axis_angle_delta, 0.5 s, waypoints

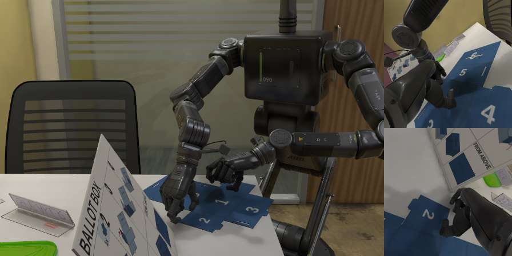R 658 -15 10, -10 7 -99, 99 0 -10, 27, tips 16 18 107, 16 76 107, 6 44 74, -10 40 66, -21 39 59. L 502 -7 35, 38 -30 -88, -68 55 -48, 27, tips 16 -18 107, 16 -76 108, 6 -44 74, -10 -40 66, -22 -39 60. Base. Camera 1323 461 483, -79 -54 -27, -56 83 0

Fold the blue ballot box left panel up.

right position: -1.1 0.0 -1.6; rotation: -0.52 0.85 0.06 0.1; gripper: 2.7; thumb: 0.0 0.0 0.0; index: 0.0 0.0 0.0; middle: 0.0 0.0 0.0; ring: 0.0 0.0 -0.1; little: 0.0 0.0 0.0
left position: 0.0 0.0 -2.3; gripper: 2.7; thumb: 0.0 0.0 0.0; index: 0.0 0.0 0.0; middle: 0.0 0.0 0.0; ring: 0.0 0.0 0.0; little: 0.0 0.0 0.0
base: 0.0 0.0 0.0
